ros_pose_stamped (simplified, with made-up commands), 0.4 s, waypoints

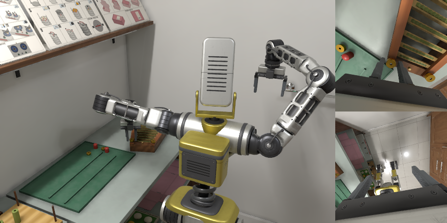R 376 -148 434, 0 0 -100, 0 -100 0, 110. L 257 547 73, 0 0 -100, 47 -88 0, 35. Base. Camera -1030 -328 960, 81 41 -42, 44 -90 -1
right_pose: {position: {x: 0.3759, y: -0.1480, z: 0.4335}, orientation: {x: -1.000, y: 0.000, z: 0.000, w: 0.000}}
right_gripper: {position: 0.1100}
left_pose: {position: {x: 0.2565, y: 0.5468, z: 0.0729}, orientation: {x: -0.970, y: -0.243, z: 0.000, w: 0.002}}
left_gripper: {position: 0.0350}
base: {forward: 0.0000, left: 0.0000, turn_left: 0.000}

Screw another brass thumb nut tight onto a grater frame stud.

left_pose: {position: {x: 0.2567, y: 0.5467, z: 0.0729}, orientation: {x: -0.960, y: -0.279, z: 0.000, w: 0.002}}
base: {forward: 0.0002, left: 0.0000, turn_left: 0.000}
